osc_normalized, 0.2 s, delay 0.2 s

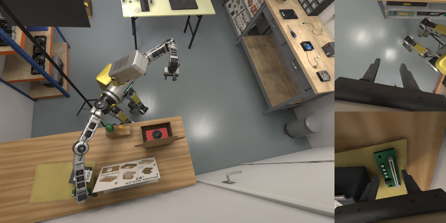R 217 -781 35, -29 -21 -93, 59 -81 0, 55. L 319 260 283, 0 0 -100, -87 -50 0, 50. Base. Camera 530 -408 1377, -7 35 -93, 85 50 13

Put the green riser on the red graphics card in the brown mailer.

[0.000, 0.000, 0.000, 0.000, 0.000, 0.000, -0.01, 0.000, 0.000, 0.000, 0.000, 0.000, 0.000, 0.09, 0.000, 0.000, 0.000]
